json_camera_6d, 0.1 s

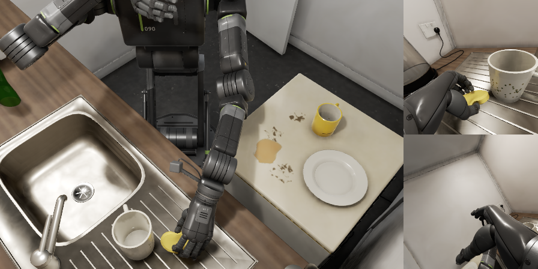R -59 -323 843, 97 26 2, -13 54 -83, 96, tips 15 -12 123, 21 106 124, 4 106 125, -13 107 122, -28 104 102. L -60 266 918, -44 60 67, 4 -73 68, 33, tips 17 -23 124, 21 -69 124, 4 -73 125, -13 -71 122, -28 -90 109. Camera 1896, 0 -58 -82
{"right": {"position": [-0.059, -0.323, 0.843], "rotation": [0.228, -0.797, -0.559, -0.126, 0.545, -0.829], "gripper": 0.096, "thumb": [0.015, -0.012, 0.123], "index": [0.021, 0.106, 0.124], "middle": [0.004, 0.106, 0.125], "ring": [-0.013, 0.107, 0.122], "little": [-0.028, 0.104, 0.102]}, "left": {"position": [-0.060, 0.266, 0.918], "rotation": [-0.898, -0.325, -0.296, 0.040, -0.731, 0.681], "gripper": 0.033, "thumb": [0.017, -0.023, 0.124], "index": [0.021, -0.069, 0.124], "middle": [0.004, -0.073, 0.125], "ring": [-0.013, -0.071, 0.122], "little": [-0.028, -0.090, 0.109]}}

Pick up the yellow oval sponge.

{"right": {"position": [-0.059, -0.323, 0.843], "rotation": [0.229, -0.798, -0.558, -0.126, 0.544, -0.830], "gripper": 0.096, "thumb": [0.015, -0.012, 0.123], "index": [0.021, 0.106, 0.124], "middle": [0.004, 0.106, 0.125], "ring": [-0.013, 0.107, 0.122], "little": [-0.028, 0.104, 0.102]}, "left": {"position": [-0.059, 0.250, 0.907], "rotation": [-0.898, -0.326, -0.296, 0.041, -0.732, 0.680], "gripper": 0.031, "thumb": [0.015, -0.024, 0.123], "index": [0.021, -0.069, 0.124], "middle": [0.004, -0.071, 0.125], "ring": [-0.013, -0.066, 0.122], "little": [-0.028, -0.090, 0.109]}}
